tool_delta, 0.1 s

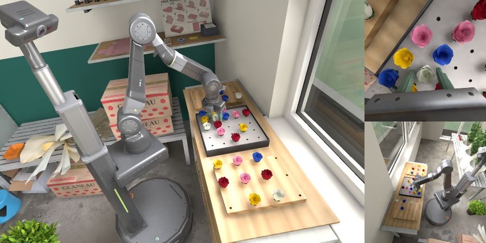R 90 683 863, 8 99 9, 79 0 -61, 52. Base. Camera 751, -8 62 78, 99 12 0

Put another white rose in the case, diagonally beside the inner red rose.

R500500500 B500500500
